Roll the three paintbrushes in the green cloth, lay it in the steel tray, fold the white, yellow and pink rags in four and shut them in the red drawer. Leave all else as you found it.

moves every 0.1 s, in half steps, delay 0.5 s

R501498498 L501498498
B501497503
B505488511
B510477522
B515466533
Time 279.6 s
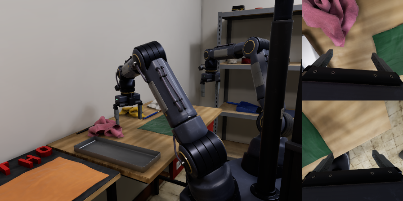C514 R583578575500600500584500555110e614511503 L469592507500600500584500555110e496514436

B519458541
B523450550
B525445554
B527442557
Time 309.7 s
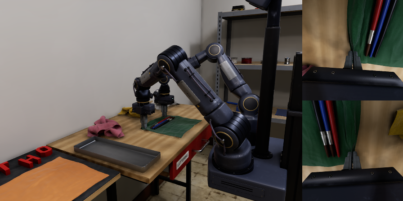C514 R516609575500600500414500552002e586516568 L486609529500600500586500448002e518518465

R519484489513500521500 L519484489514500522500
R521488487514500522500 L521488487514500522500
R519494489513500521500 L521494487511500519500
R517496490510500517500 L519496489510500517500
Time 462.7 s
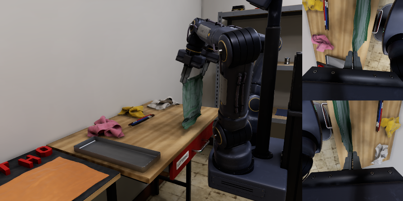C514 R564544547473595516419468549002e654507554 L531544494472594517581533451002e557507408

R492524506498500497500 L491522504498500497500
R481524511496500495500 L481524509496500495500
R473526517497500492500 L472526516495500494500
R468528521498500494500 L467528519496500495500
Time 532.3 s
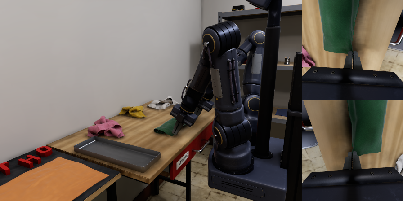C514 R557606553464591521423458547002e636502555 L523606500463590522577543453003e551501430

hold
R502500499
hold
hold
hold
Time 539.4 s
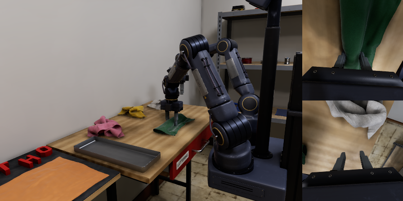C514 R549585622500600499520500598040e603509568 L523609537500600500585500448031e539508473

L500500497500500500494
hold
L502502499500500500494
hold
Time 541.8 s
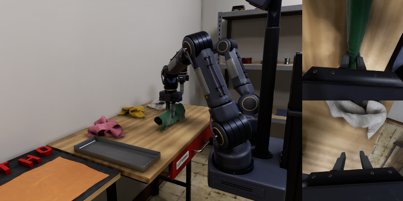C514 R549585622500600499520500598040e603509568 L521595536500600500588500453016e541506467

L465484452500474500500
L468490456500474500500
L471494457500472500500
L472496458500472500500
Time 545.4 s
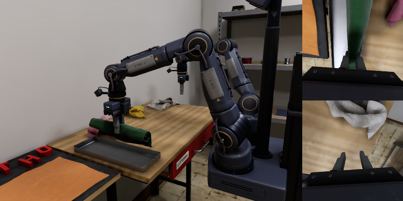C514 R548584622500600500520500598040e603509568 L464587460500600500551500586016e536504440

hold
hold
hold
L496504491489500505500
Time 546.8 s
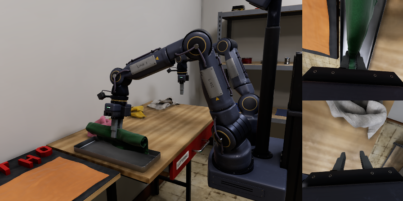C514 R548584622500600500520500598040e603509568 L460591455486596477550527583016e537504444

L496520491479500513500
L498510494489500508500
L500502497497500502500
hold
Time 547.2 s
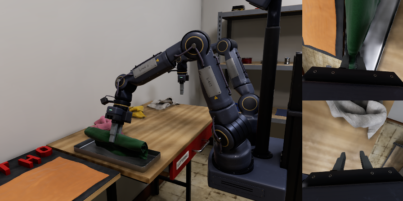C514 R548585622500600500520500598040e603509568 L458594452477590462546545577016e537504449

L502498499
hold
hold
L503504500
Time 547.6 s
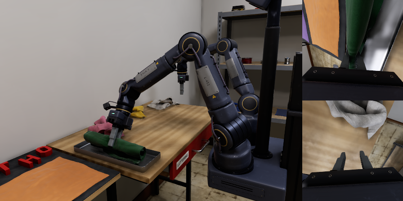C514 R548585622500600500520500598040e603509568 L457598451471583452543556571016e536505456

L504510502
L506512505
L507510510502500499500
L509508513
L511508515502500499500
L511508515506500498500
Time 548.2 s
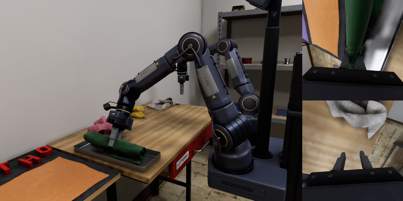C514 R549584622500600500520500598040e603509568 L457599451471583452543556571016e535506457

L509510513511500495500
L508510511512500493500
L508510511512500493500
L507510510514500492500
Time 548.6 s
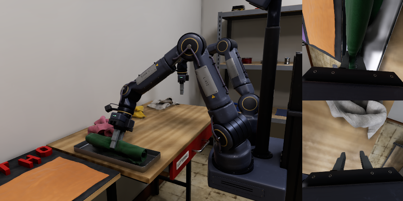C514 R548585622500600500520500598040e603509568 L459601453471583453543555571016e535506458

L506510508517500490500
L506508505521500487500
L506506505521500487500
L505506504519500489500
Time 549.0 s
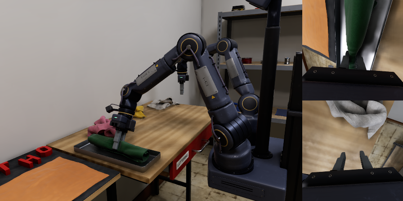C514 R549585622500600500520500598040e603509568 L461604457475588459545548575016e534506457

L502506503519500489500
L503504500514500492500
hold
hold
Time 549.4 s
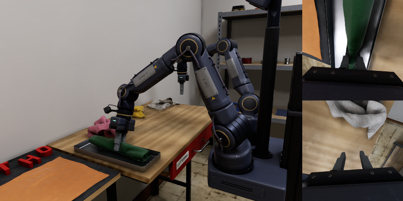C514 R548585622500600499520500598040e603509568 L462606458482594471549534580016e533506452

L503502500
hold
L502502499502498499505
L502500499503498498500
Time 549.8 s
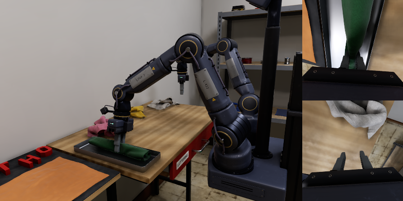C514 R549584622500600500520500598040e603509568 L462607459489598482551521583016e531507448

L502500499503500498510
L500500497503500498509
L500498497503500498507
L502498499503500498500
L502498499503500500510
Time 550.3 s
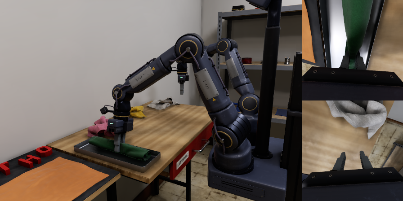C514 R549585622500600500520500598040e603509568 L462607459489598483550520584016e531507448

L502496499503500500500
L502496499503500498510
hold
L502494499503500498500
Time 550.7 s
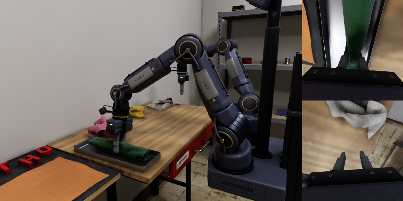C514 R548585622500600500520500598040e603509568 L462607459491599485551517584025e530507447

L503488500
L503482500504500499503
L504480502504500499500
L503482500503500498500
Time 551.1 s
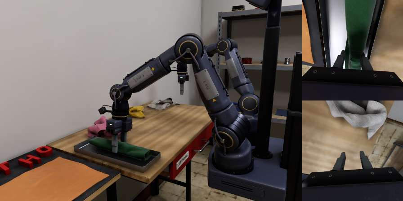C514 R548584622500600500520500598040e603509568 L462606459492599488551515585040e530507446

L501482502505500496500
L504476502506500495500
L510464500506500495500
L513456501509500496500
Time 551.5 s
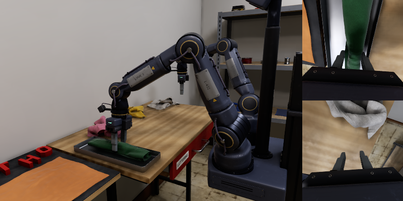C514 R548585622500600500520500598040e603509568 L462603459493599490551512585043e531507444

L514452502511500495500
L511462502508500494500
L506482501503500498500
hold
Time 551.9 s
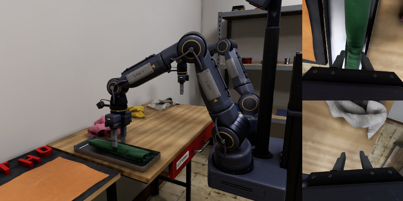C514 R548585622500600500520500598040e603509568 L463599460496600494552507585043e532506442

hold
hold
R500498497 B500499500
R499498496 L502500499 B500498500
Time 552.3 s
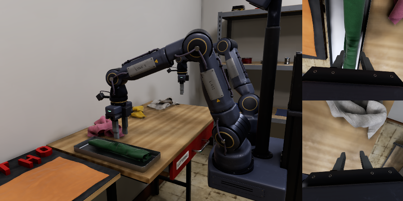C514 R549584622500600500520500598040e603509568 L465590460500600500552500586043e536505438

R498500494 B500496500
R496500491 B500495500
R495498486 B500493500
R494498485 B500492500
R493498483 B500490500
R490500480 B501489500
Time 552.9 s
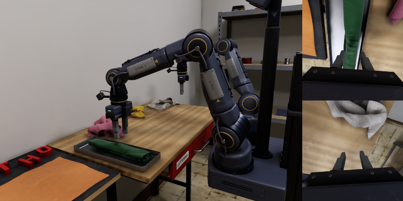C514 R548584622500600500520500598040e603509568 L465590461500600500552500586043e536505439

R490500480 B501488500
R487498479 B500487500
R488498477 B500486500
R487498472 B500485501
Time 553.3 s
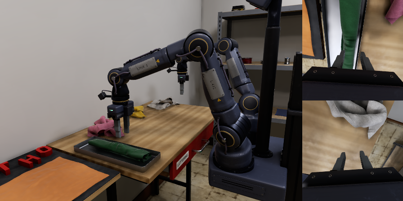C514 R549584622500600500520500598040e604509570 L467590463500600500552500586043e537505441

R488500474 B501485500
R486498471 B501484500
R486498473 B500484500
R484498472 B500484501
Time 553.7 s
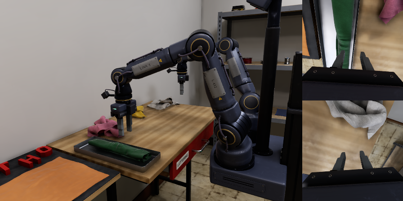C514 R548585622500600500520500598040e607508573 L469591467500600500552500586043e540505445

R486500471 B500484500
R484500472 B501484500
R483498470 B501483500
R486498473 B501483500
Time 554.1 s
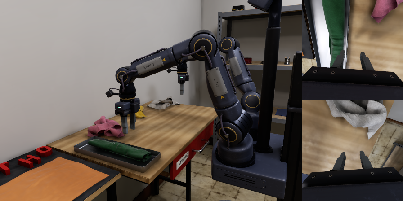C514 R548584622500600500520500598040e610507577 L473590473500600500552500586043e543505451

R487500472 B500484500
R488498474 B500485500
R487498475 B500486500
R489500478 B500487500
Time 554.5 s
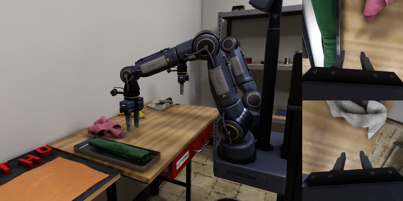C514 R548584622500600500519500598040e613507582 L477590480500600500551500586043e548505459

R489500478 B500488500
R491498481 B501490500
R493498483 B501491500
R492498486 B500492501
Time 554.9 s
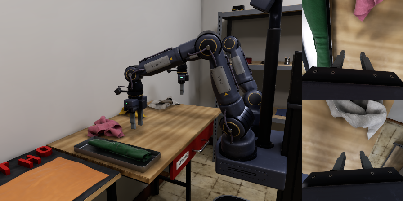C514 R549584622500600500519500598040e615507586 L480590485500600500551500586043e551505463

R493498487 B500493501
R496498488 B500494500
R497498492 B500496499
B500497500
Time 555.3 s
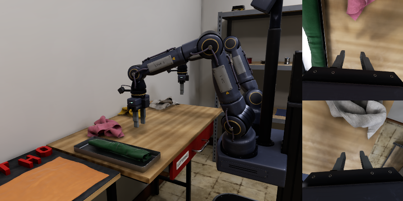C514 R549585622500600500519500598040e617506589 L483590490500600500551500586043e553505468

R500498497
R502500499
hold
hold
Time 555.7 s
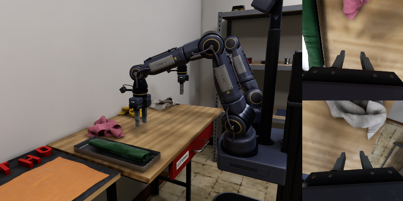C514 R548584622500600500519500598040e617506591 L484590492500600500551500586043e555505470

hold
R501506512500496500500 L511488532500506500500
R499514523500492500497 L518476566500514500497
R498518528500490500500 L521474581500516500500
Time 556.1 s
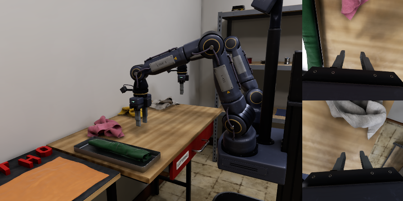C514 R548584622500600500519500598040e618506591 L485590493500600500551500586043e555505471

R498518528501492502500 L522476578500514500500
R498518528501492502500 L522478578500514500500
R500518527500490500497 L519480578500516500500
R500516527500490500500 L518482576502516499500
R498516528500490500500 L519484578502516499496
